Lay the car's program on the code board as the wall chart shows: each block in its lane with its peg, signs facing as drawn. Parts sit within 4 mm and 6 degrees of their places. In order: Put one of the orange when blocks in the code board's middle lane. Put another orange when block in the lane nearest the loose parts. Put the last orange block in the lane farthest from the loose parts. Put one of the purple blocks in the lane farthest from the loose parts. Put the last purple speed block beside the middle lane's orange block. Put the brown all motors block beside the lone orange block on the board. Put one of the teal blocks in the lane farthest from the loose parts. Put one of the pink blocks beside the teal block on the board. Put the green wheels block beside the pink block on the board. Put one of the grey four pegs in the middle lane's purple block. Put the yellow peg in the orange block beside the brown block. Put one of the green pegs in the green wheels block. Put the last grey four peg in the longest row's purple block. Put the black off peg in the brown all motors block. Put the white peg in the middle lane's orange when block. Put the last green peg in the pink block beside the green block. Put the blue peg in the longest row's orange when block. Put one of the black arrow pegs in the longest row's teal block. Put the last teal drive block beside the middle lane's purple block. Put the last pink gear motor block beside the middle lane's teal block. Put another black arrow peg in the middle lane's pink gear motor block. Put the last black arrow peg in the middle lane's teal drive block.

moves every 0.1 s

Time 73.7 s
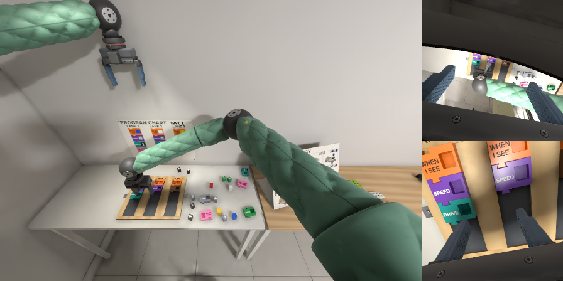C539 R416678349500600500600500503070e532572359 L416551399500600500600500501110e338515302

R561498481500497500500
R561499482500498500500
R560499482499498499500
R562500481499497499500
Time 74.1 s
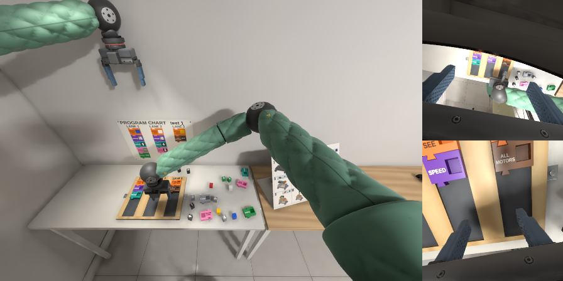C539 R442678342500600500600500507070e553567363 L416551399500600500600500501110e337515302

R561500481500497500500e546493502
R561499482500497500500e546492500
R560499482e546494498
R561500482499498499500e548495496
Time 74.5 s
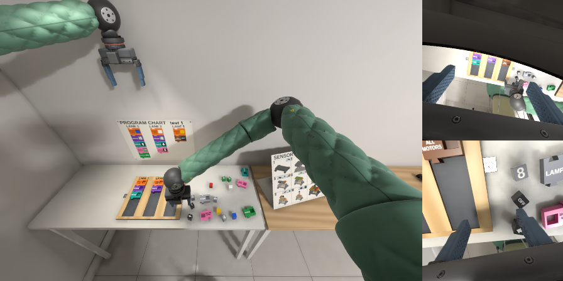C539 R468677334499600500599501511070e575563364 L415551399500600500600500501110e337515302

R559500482500497499500e546496494
R555501483500497500500e546495493
R546502486500498500500
R534502490
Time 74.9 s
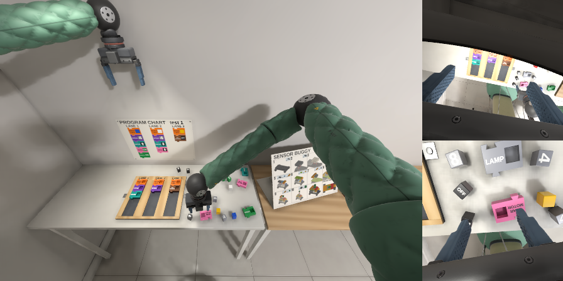C539 R490678328499600501599501515070e594559361 L415550400500600500600500501110e337515302

R521502493500499499500
R510502496
hold
hold
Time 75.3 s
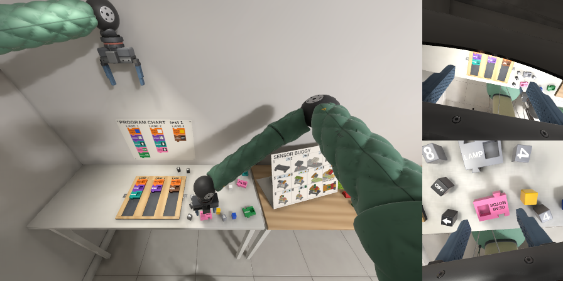C539 R496679326500600501599500516070e598560360 L415550400500600500600500501110e336515302

hold
R501509499
R501519499
R501521499
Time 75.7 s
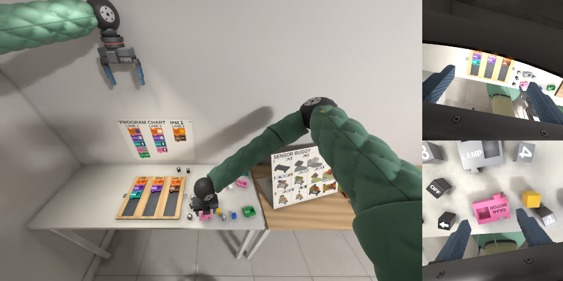C539 R496683326500600500599500516070e598563360 L415550400500600500600500501110e337515302

R501517499
R500511499
R500507499
hold
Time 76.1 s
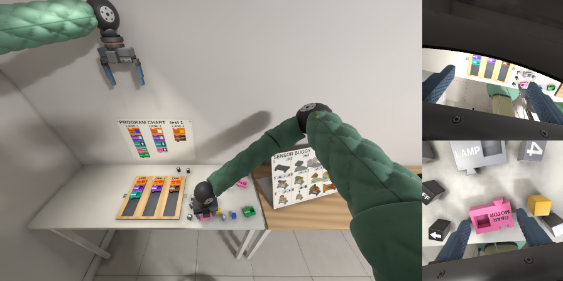C539 R496689326500600500599500516070e597567360 L415550400500600500600500501110e337515302

hold
hold
R501499499500500500460
R501499499500500500460
R501499499500500500460
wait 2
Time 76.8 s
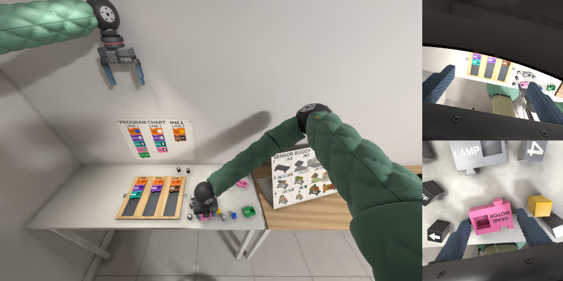C539 R496689326500600500599500516070e597568360 L415550400500600500600500501110e337515302

hold
R501499499500500500490
R501499499500500500490
R501495499500500500490
R501488499
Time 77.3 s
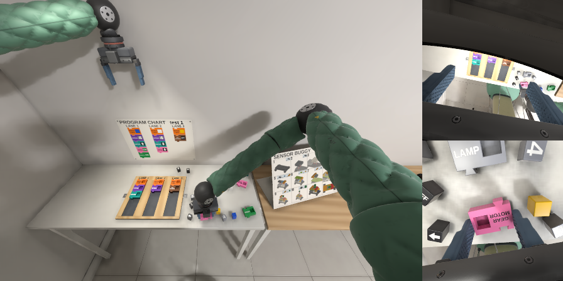C539 R496688326500600500599500516057e597567360 L415550400500600500600500501110e337515302

R499481499500501500500e501487501
R497475499500503500500e499484501
R491476500500509500500e497488502
R481480503500519500500
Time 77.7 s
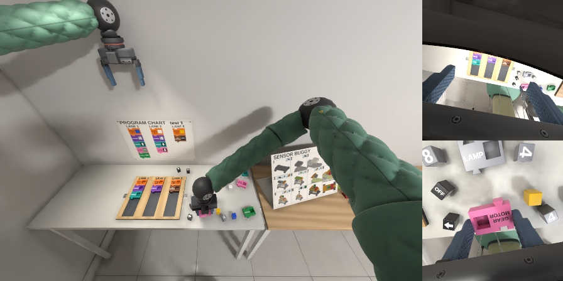C539 R494680327500600500600500509057e597561360 L415550400500600500600500501110e336515302

R469487505500531499500
R457492507500542499500
R450496508500548499500e463529504
R450498508500549499500e463528503
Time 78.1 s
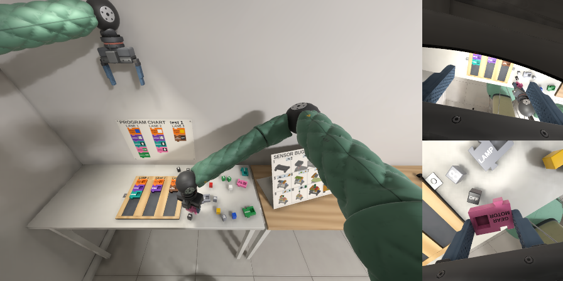C539 R477676330502600499588498453057e586569362 L415551400500600500600500501110e337515302

R448498508500551500500e462530501
R449499508500551500500e463532499
R448498508499551500500e463528498
R448499508499551500500
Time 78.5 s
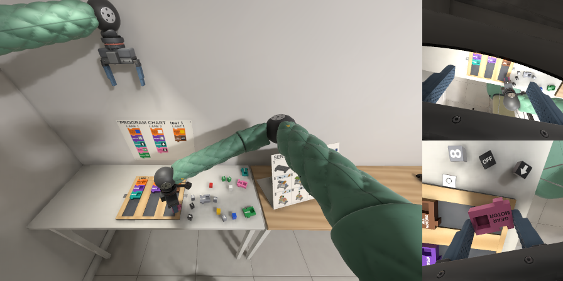C539 R454676333502600496532496405057e570581362 L415551399500600500600500501110e337515302

R448499508499551501500
R449498508500550501500
R447499509500551501500
R448499509500550501500
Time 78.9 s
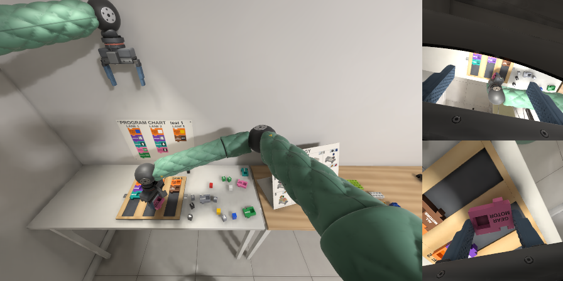C539 R431676337498600495457494410057e554592359 L415551399500600500600500501110e337515302

R448499509500551501500
R448499509500551502500
R451502508500548502500
R456505508500543502500
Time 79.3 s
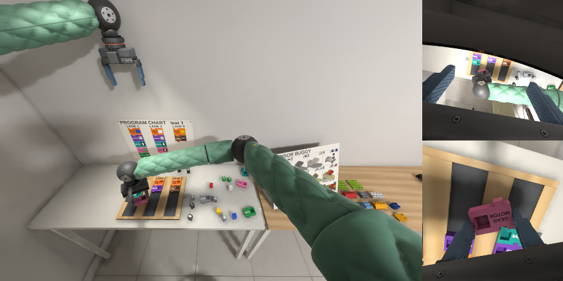C539 R409677341493600496407492463057e537601353 L416551399500600500600500501110e338515302

R466506507501533501500
R478507504501522501500
R488505502501513501500
hold
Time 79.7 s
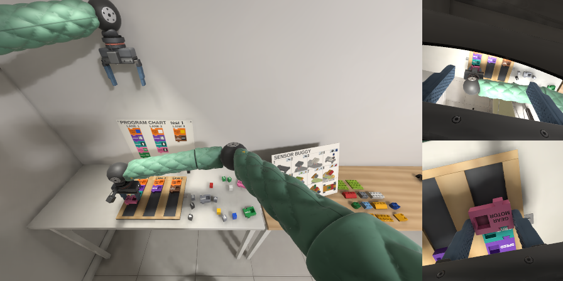C539 R398680344492600500400492499057e528606349 L416551400500600500600500501110e338515302

hold
hold
R501499499500500500500
R501502499
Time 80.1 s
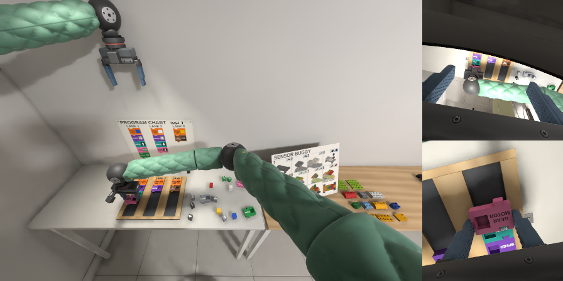C539 R398680344491600500400491499057e527606349 L416551400500600500600500501110e338515302

R501506499500500501500
R501507500
R501506500
R500505501
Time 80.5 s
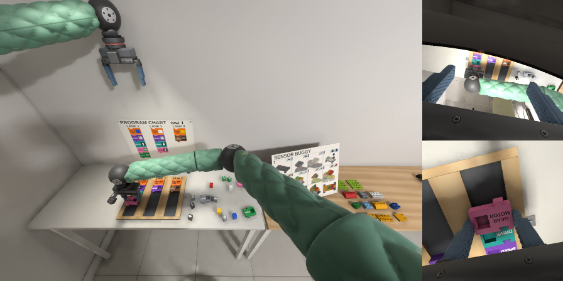C539 R398684344491600500400491499057e528608348 L416551400500600500600500501110e338515302

R499504501500500499500
R500503500500500497500
R501504499501500497500
R501505499501500496500
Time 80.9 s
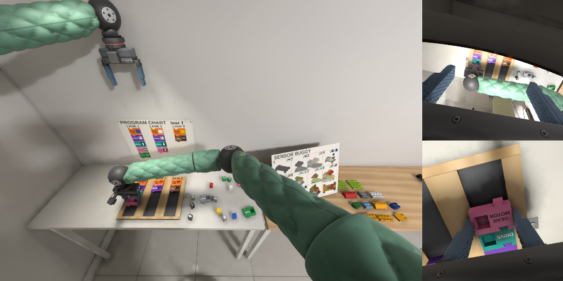C539 R397686345494600500400494500057e525608348 L416551400500600500600500501110e338515302

R501504499500500495500
R501502499500500496500
hold
hold
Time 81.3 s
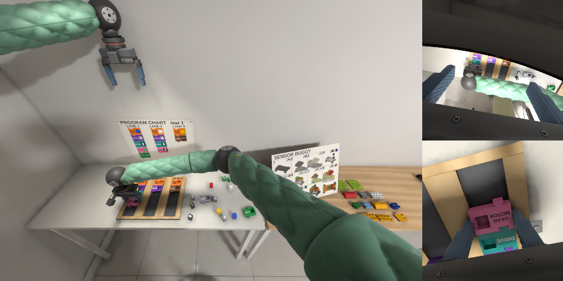C539 R397688344499600500400499500057e522608347 L416551400500600500600500501110e338515302

hold
R501499499500500500513
hold
hold
hold
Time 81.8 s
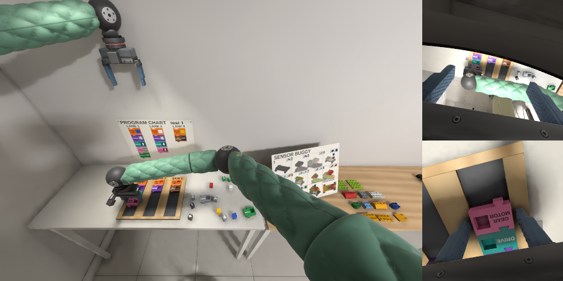C539 R397688345499600500400499500070e522608347 L416551400500600500600500501110e338515302

R500497499
R501492499
R501487499
R504482499
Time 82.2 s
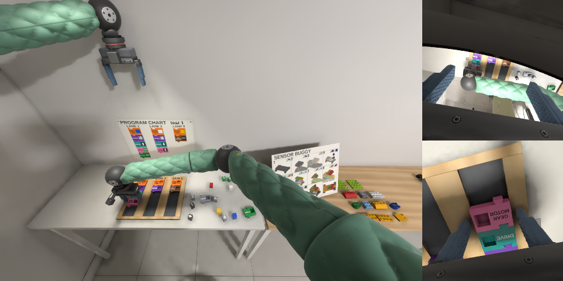C539 R397686344499600500400499500070e522607347 L416551400500600500600500501110e338515302

R508479498
R520481498500499500500
R534486496
R551491496500498500500e543495513
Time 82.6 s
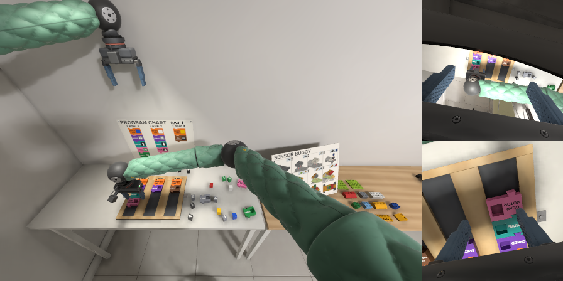C539 R406679344499600500400499499070e531604351 L416551400500600500600500501110e338515302

R563494495500497500500
R568497494500497500500
R567499493
R569499493499497499500
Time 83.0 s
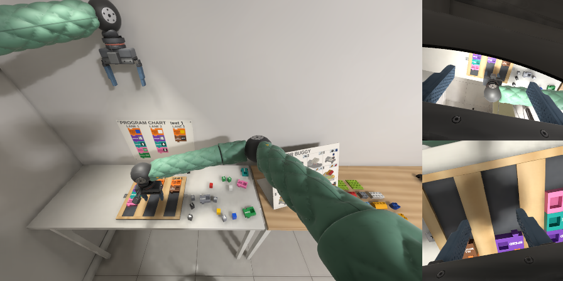C539 R432677342499600501400499495070e557602356 L416551399500600500600500501110e337515302

R569500493499497499500
R568500494500497499500e561494499
R569500494500497499500e562492496
R568499494500497499500e562492492
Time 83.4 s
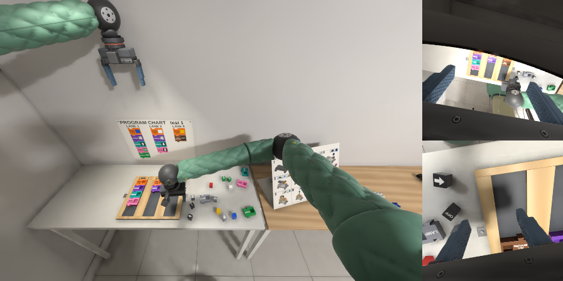C539 R462677340499600500400499491070e585598356 L415551399500600500600500501110e337515302

R567499494500497499500e562491489
R568499494499497500500e563490485
R567499494499498500500e562490481
R569499494500498499500e564488477
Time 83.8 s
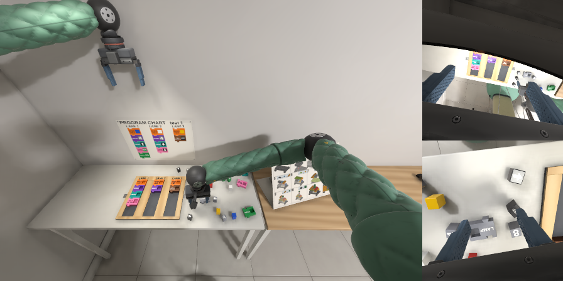C539 R490677338499600500401499487070e613594349 L415551400500600500600500501110e337515302

R567499493500497499500e561488474
R566500493500497500500e559485471
R567500494500497500500
R568499494500497499500
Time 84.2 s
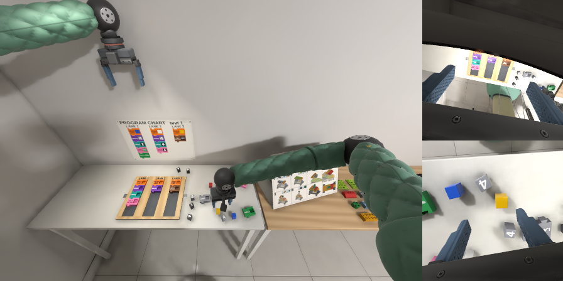C539 R519678335499600500402499482070e640587336 L415551400500600500600500501110e336516302

R567500494500498499500e557484458
R559501495500498500500e546484461
R552502495500498500500e540486463
R536502496
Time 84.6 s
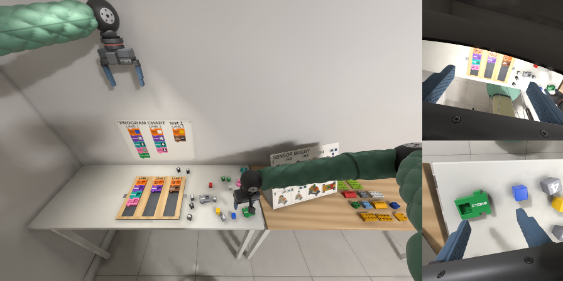C539 R544678334499600501402499479070e662581318 L414551400500600500600500501110e335516302

R523502498500499499500
R511501499
hold
hold
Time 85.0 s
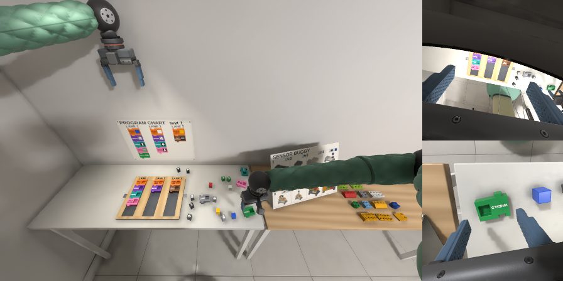C539 R551679333500600500402500478070e667580313 L414551400500600500600500501110e336516302

hold
R500509499
R499519499
R499521499
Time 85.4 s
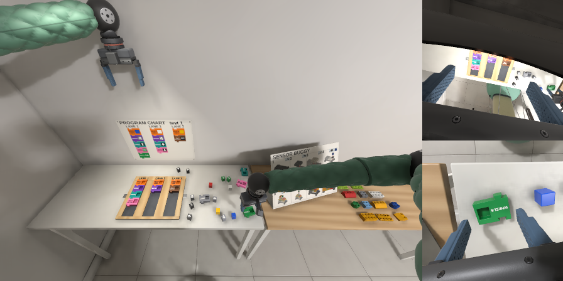C539 R550683333500600500402500478070e666582314 L414551400500600500600500501110e336516302

R500517499e495508504
R501512499e496504504
R500507499
R500503499
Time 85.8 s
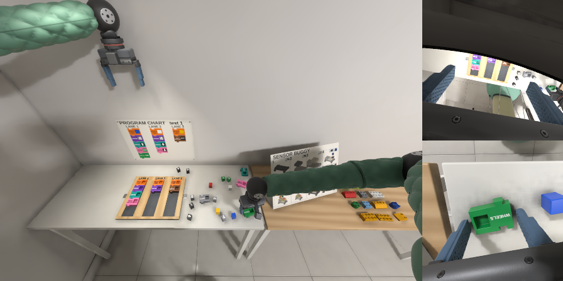C539 R550689333500600500402500478070e664585314 L414551400500600500600500501110e336516302

hold
hold
R500499499500500501460
R500499499500500501460
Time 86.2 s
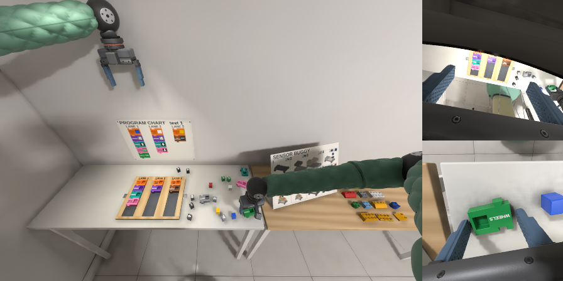C539 R550690333500600500402500478070e664585314 L414551400500600500600500501110e336516302

R501499499500500500460
R501499499500500500460
R500497499500500500490
R500491499500500500490
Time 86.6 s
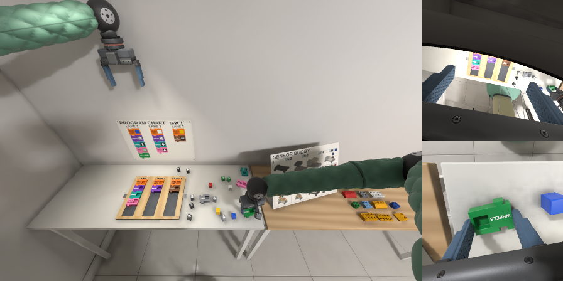C539 R550689333500600500402500478057e665585314 L414551400500600500600500501110e336516302

R500485499500500500490
R498478499
R493474499
R481477500e488494517
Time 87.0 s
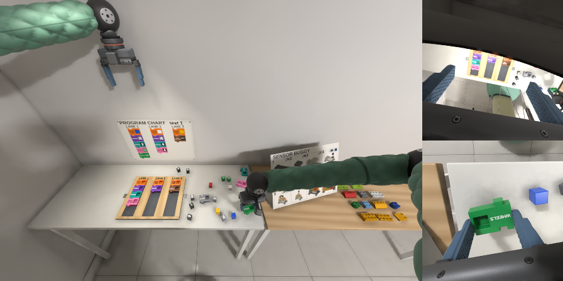C539 R548680334500600500402500478057e665582315 L414551400500600500600500501110e335516302

R468484499500501500500e475501528
R451490500500502501500e460508539
R439494500500503501500e448515545
R433497500500503501500e441517546
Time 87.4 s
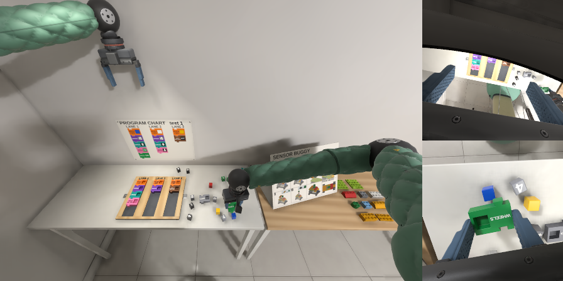C539 R525676333499600500402499482057e649584330 L414551400500600500600500501110e336516302

R434498500500503501500e440519540
R435498499500502502500e440519534
R434499498500502502500e438519531
R435499499500503502500e437516527
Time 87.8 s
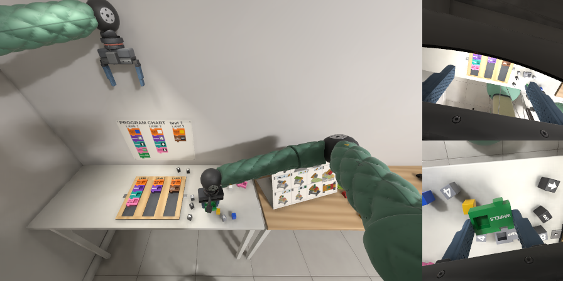C539 R497676333497600500401497485057e624592345 L415551400500600500600500501110e336515302

R433498500500503502500
R433498500500503502500
R435499500500503501500e436515515
R435499500501503501500e435512513
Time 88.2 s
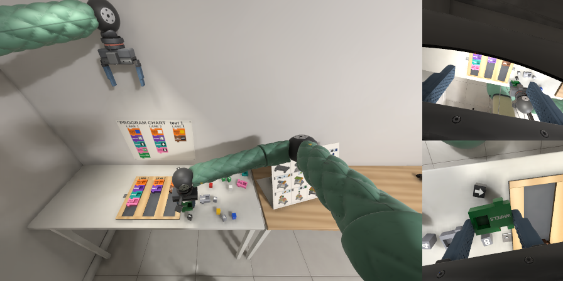C539 R468676334496600499401496490057e596599353 L415551400500600500600500501110e337515302

R435498500501502502500e436510509
R434498499500502502500
R435498500500503502500
R434498500500503502500
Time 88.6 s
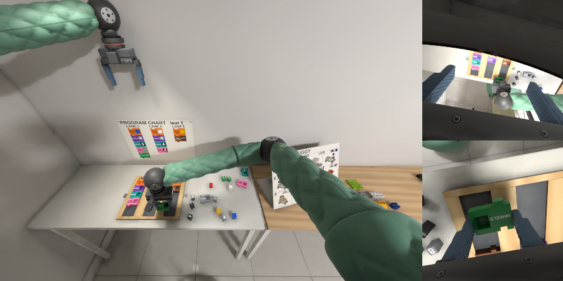C539 R440676334494600499400494494057e568603356 L415551399500600500600500501110e337515302

R436498500501503502500
R434500500e435505493
R435501500501502501500
R442502500500503502500
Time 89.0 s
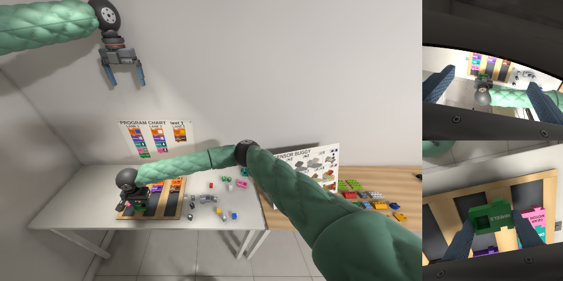C539 R411677334493600499400493497057e542605353 L416551400500600500600500501110e338515302

R450505500
R466507501501502501500
R479507500501501501500
R491504501
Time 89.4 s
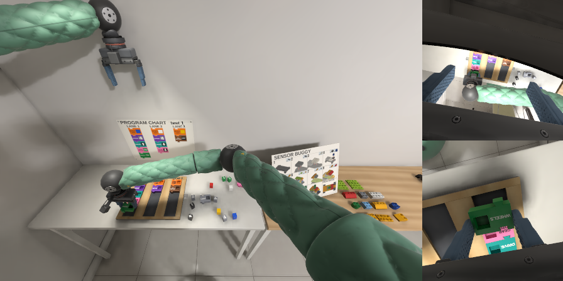C539 R398681334492600500400492499057e527608348 L416551400500600500600500501110e338515302

hold
hold
hold
R501503498
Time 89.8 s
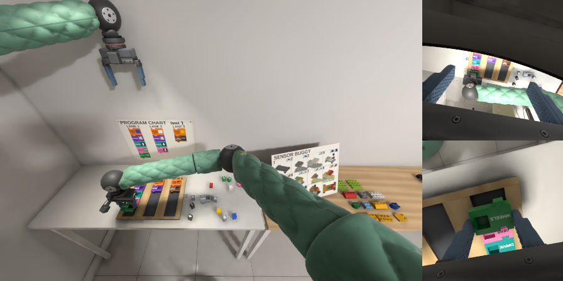C539 R397681334491600500400491499057e526608348 L416551400500600500600500501110e338515302

R502507498
R502507499501500501500
R501505501
R500504501500500499500
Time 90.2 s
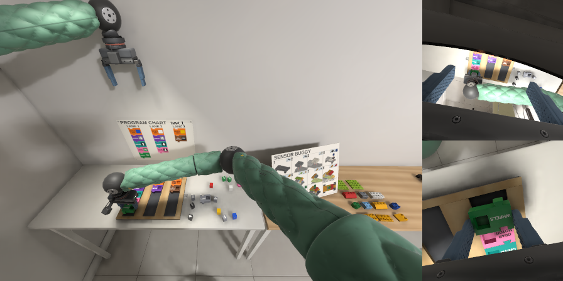C539 R398684334491600501400491499057e527610348 L416551400500600500600500501110e338515302

R499503501500500498500
R500504499500500497500
R501505499501500497500
R501505499501500496500
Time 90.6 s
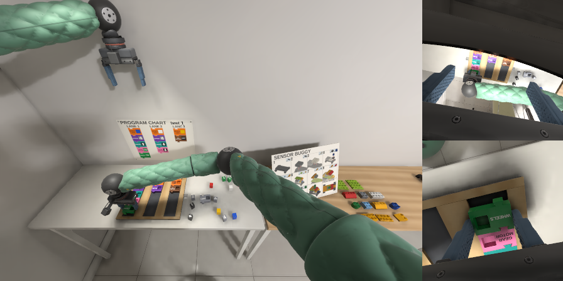C539 R397687334496600501400496499057e524610347 L416551400500600500600500501110e338515302

R501504499500500495500
hold
R501498499500500499500
R501498499
hold
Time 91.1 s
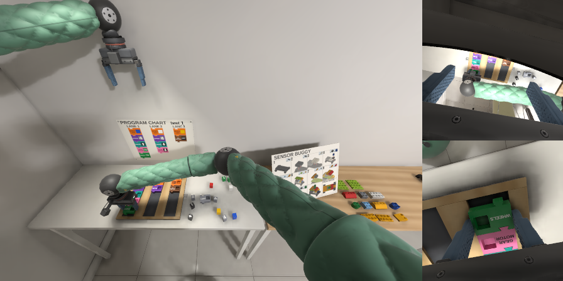C539 R397688334500600500400500499057e521609346 L416551400500600500600500501110e338515302

R501498499500500500511
hold
hold
hold
R501498499
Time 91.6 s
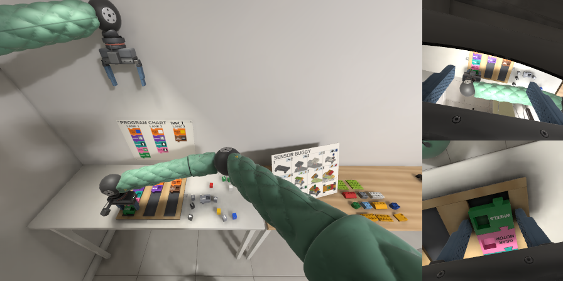C539 R397688334500600500400500499068e521609346 L416551400500600500600500501110e338515302

R501493499
R501487499
R503481499500499500500
R508480500500497500500
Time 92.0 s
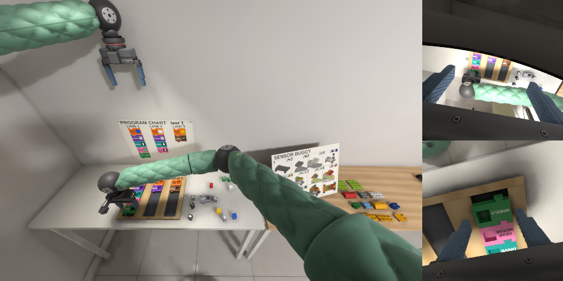C539 R398683334500600500400500498068e522607347 L416551400500600500600500501110e338515302

R521482501500493500500
R535485503500489500500
R550491505500483500500
R562494507500478500500
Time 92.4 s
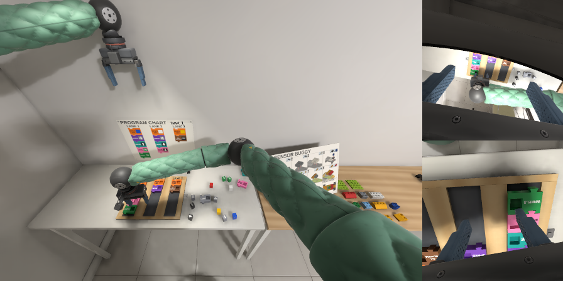C539 R415678336499600501402500478068e536602353 L416551400500600500600500501110e338515302

R568498507500476500500
R568499506500476499500
R567499506500476499500
R568499507500476499500e560482506
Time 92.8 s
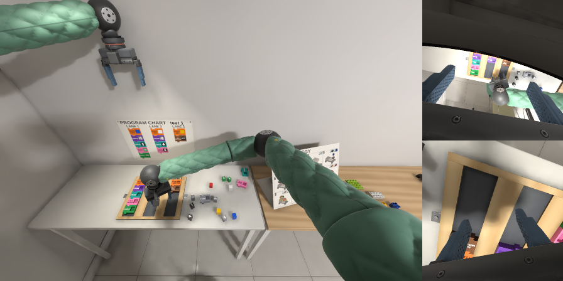C539 R443677340499600501416500445068e562596358 L416551399500600500600500501110e337515302

R567499507499476500500e559481503
R569499507499476499500
R568499506500477499500
R568499507500476500500
